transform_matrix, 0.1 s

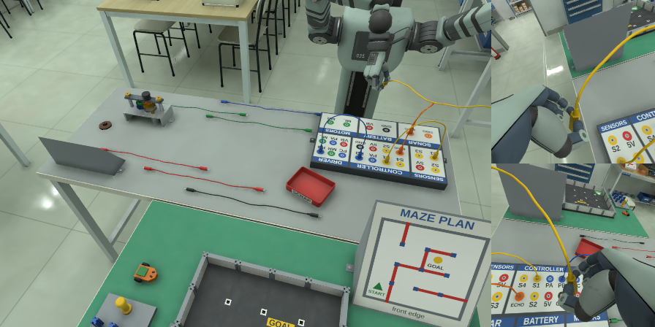R 482 40 287, 2 51 -86, 84 -48 -26, 2, tips 15 28 90, 15 48 91, 5 38 53, -9 35 47. L 580 337 289, -11 -50 -86, -94 -24 25, 3, tips 15 -28 90, 15 -48 91, 6 -38 53, -9 -36 46. Base. Camera 1481 -96 925, -65 -23 -73, -28 96 -5
right matrix: 0.545 0.838 0.023 0.482 0.715 -0.479 0.509 0.040 0.437 -0.261 -0.861 0.287; gripper: 0.002; thumb: 0.015 0.028 0.090; index: 0.015 0.048 0.091; middle: 0.005 0.038 0.053; ring: -0.009 0.035 0.047
left matrix: 0.330 -0.938 -0.107 0.580 -0.835 -0.238 -0.496 0.337 0.440 0.253 -0.862 0.289; gripper: 0.003; thumb: 0.015 -0.028 0.090; index: 0.015 -0.048 0.091; middle: 0.006 -0.038 0.053; ring: -0.009 -0.036 0.046
base: 0.000 0.000 0.000

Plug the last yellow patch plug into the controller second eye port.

right matrix: 0.539 0.840 0.058 0.488 0.690 -0.480 0.542 0.061 0.483 -0.252 -0.839 0.285; gripper: 0.000; thumb: 0.015 0.035 0.087; index: 0.017 0.041 0.087
left matrix: 0.331 -0.940 -0.081 0.577 -0.812 -0.240 -0.531 0.319 0.480 0.242 -0.843 0.288; gripper: 0.000; thumb: 0.015 -0.035 0.087; index: 0.017 -0.041 0.087
